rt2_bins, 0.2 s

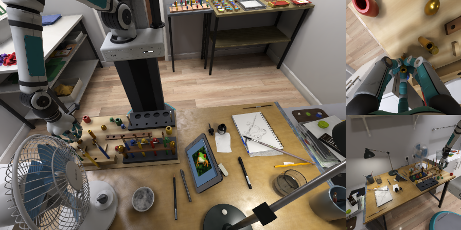R 526 -241 61, 0 0 -100, 100 10 0, 13, tips 0 -13 147, 14 -4 147, 8 12 147, -9 13 147, -14 -5 147. Base. Camera 964 244 668, -65 -2 -76, 6 100 -7

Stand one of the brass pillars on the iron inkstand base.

0 128 128 128 128 128 128 255 128 128 127 127 129 126 127 126 126 129 126 126 130 129 126 128 128 128
